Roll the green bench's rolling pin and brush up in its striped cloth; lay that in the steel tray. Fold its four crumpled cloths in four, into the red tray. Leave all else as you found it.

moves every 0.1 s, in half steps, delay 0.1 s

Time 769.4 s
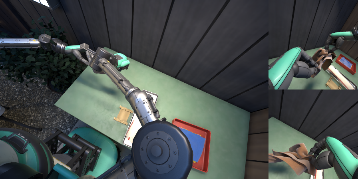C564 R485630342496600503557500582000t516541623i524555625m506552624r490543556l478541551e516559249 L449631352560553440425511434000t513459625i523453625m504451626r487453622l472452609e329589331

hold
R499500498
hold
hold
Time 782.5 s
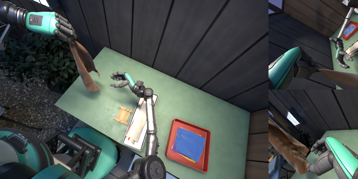C564 R477652338403525499499500600038t515521624i521573625m504573625r488573622l473575609e518626232 L442590347548582530413542526000t512457624i523453624m504450626r487453622l472452609e333610328

R497502514 L501496497502474499500e510508500
R497504514500502500500 L504496495503474501500e563560501
R497504517500504500500 L503496498501472502500e613600491
R497504517 L503498501500472500500e626598480
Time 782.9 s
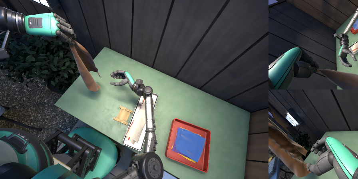C564 R477652341403526500500500600038t515521624i521573625m504573625r488573622l473575609e517627235 L442589347541582540410542508000t512457624i523453624m504450626r487453622l472452609e337614329

R497502517500502500500 L503498501500472500500e615572473
R496502515500502500500 L501496497500472500500e601550475
R493502514 L499496498501472502500e590534475
R494506516500502500500 L501498497501472502500e580524475
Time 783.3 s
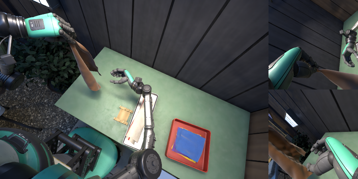C564 R476653345403525502502499600038t515521624i521573625m504573625r488573622l473575609e515627237 L442589347533582546410543489000t512457624i523453625m504450626r487453622l472452609e360630324

R494502516500502500500 L503496498501474502500e568514476
R493502514500502500500 L503498498501476502500e556510479
R495502511 L501498497501480502500e542506484
R496502508500502500500 L501498497500486500500e530504487
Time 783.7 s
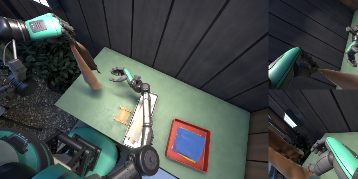C564 R475654348403525503503500600038t515521624i521573625m504573625r488573622l473575609e514628240 L442589347524582552414542473000t512457624i523453625m504450626r487453622l472452609e374634319

R499500506 L502498499500492500500
R499500503 L500500500
hold
hold
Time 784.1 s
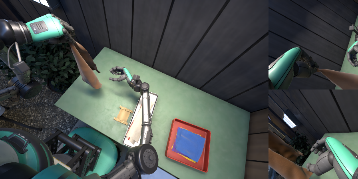C564 R475654349403525504504500600038t515521624i521573625m504573625r488573622l473575609e513628241 L442589347520582553416542467000t512457624i523453625m504450626r487453622l472452609e378635317

hold
hold
hold
hold
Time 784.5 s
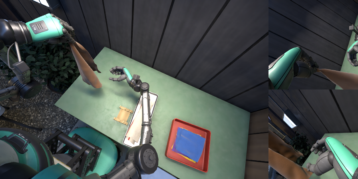C564 R475654349403525504504500600038t515521624i521573625m504573625r488573622l473575609e513628241 L442589347520582553416542467000t512457624i523453625m504450626r487453622l472452609e378635317

hold
hold
hold
hold
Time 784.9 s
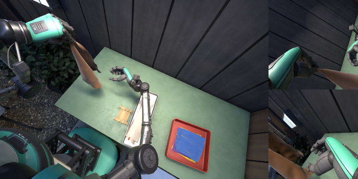C564 R475654349403525504504500600038t515521624i521573625m504573625r488573622l473575609e513628241 L442589347520582553416542467000t512457624i523453625m504450626r487453622l472452609e378635317

hold
hold
hold
hold
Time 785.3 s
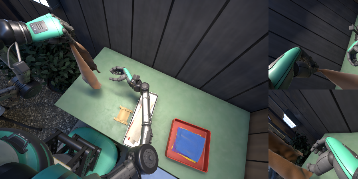C564 R475654349403525504504500600038t515521624i521573625m504573625r488573622l473575609e513628241 L442589347520582553416542467000t512457624i523453625m504450626r487453622l472452609e378635317

hold
hold
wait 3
R494500502500502500500
R488500503
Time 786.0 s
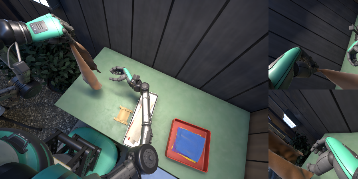C564 R475654349403525504504500600038t515521624i521573625m504573625r488573622l473575609e513628241 L442589347520582553416542467000t512457624i523453625m504450626r487453622l472452609e378635317

R480498506499504498500
R472498509499506498500
R465498509500508500500
R461498510500508500500
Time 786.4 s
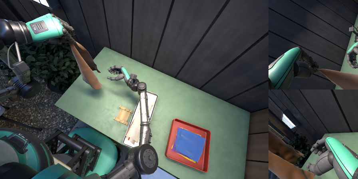C564 R472654351404526506506500600038t515521624i521573625m504573625r488573622l473575609e513628241 L442589347520582553416542467000t512457624i523453625m504450626r487453622l472452609e378635317

R459500511500506500500
R460500513500504500500
R459500511
R461498510
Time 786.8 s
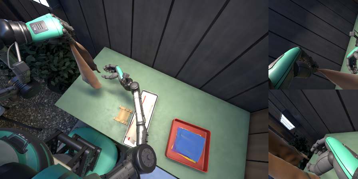C564 R463654354404526511511500599038t515521624i521573625m504573625r488573622l473575609e512630241 L442589347520582553416542467000t512457624i523453625m504450626r487453622l472452609e378635317

R463498510e496496512
R470500509
R477500506
R483500504
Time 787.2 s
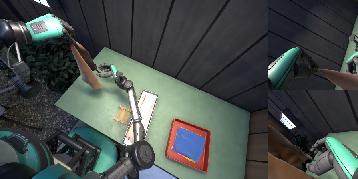C564 R456654356404526511512500599038t515521624i521573625m504573625r488573622l473575609e510630244 L442589347520582553416542467000t512457624i523453625m504450626r487453622l472452609e378635317

hold
hold
R500498500
hold
hold
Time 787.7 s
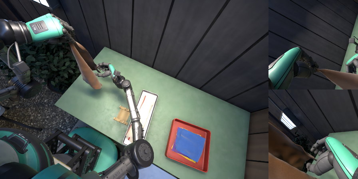C564 R453654356404526511512500599038t515521624i521573625m504573625r488573622l473575609e510630245 L442589347520582553416542467000t512457624i523453625m504450626r487453622l472452609e378635317

hold
R497500499t500504500i500495500m500496500r500495500l500496500
R494498499
R492498498t500504500i500495500m500495500r500495500l500496500
R492498498t500504500i500495500m500495500r500495500l500495500
Ri500495500m500496500r500495500l500495500
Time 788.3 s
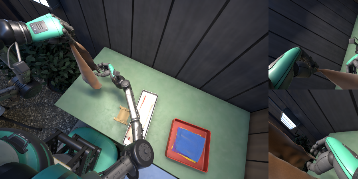C564 R453654356404526511512500599030t515524624i521569625m504570625r488569622l472572609e510630245 L442589347520582553416542467000t512457624i523453625m504450626r487453622l472452609e378635317

Rt500504500i500495500m500495500r500495500l500495500
Rt500504500i500495500m500495500r500495500l500495500
Rt500504500i500495500m500495500r500495500l500494500
Rt500504500i500495500m500495500r500495500l500494500
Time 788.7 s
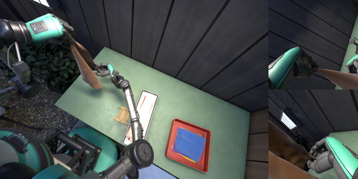C564 R452654356404526511512500599019t515529624i521562625m504563625r488562622l472565609e510630245 L442589347520582553416542467000t512457624i523453625m504450626r487453622l472452609e378635317

Rt500504500i500495500m500495500r500495500l500494500
Rt500504500i500495500m500495500r500495500l500494500
Rt500504500i500494500m500495500r500495500l500494500
Rt500504500i500494500m500495500r500495500l501494500
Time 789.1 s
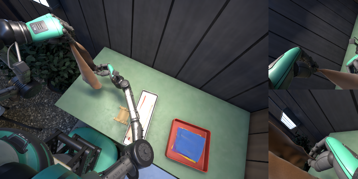C564 R452654356404526511512500599008t515533624i521556626m504557625r488556622l472557610e510630245 L442589347520582553416542467000t512457624i523453625m504450626r487453622l472452609e378635317

Rt500504500i500494499m500495500r500495500l501494500
Rt500505500i500494498m500495500r500495500
Rt500505500m500495500r500496500
Rt500506500m500496500
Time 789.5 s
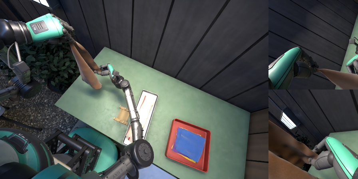C564 R452654356404526511512500599000t515537625i521551626m504551625r488550622l473551610e510630245 L442589347520582553416542467000t512457624i523453625m504450626r487453622l472452609e378635317

Rt500508500
Rt501509498m500498499
Rt502517493i499491497m500495497
Rt503525489i498486495m501492496
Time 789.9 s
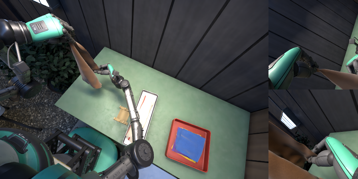C564 R452654356404526511512500599000t515538626i521551626m504549627r488547622l473549610e510630245 L442589347520582553416542467000t512457624i523453625m504450626r487453622l472452609e378635317

Rt503526489i498486494m501492496
hold
hold
hold
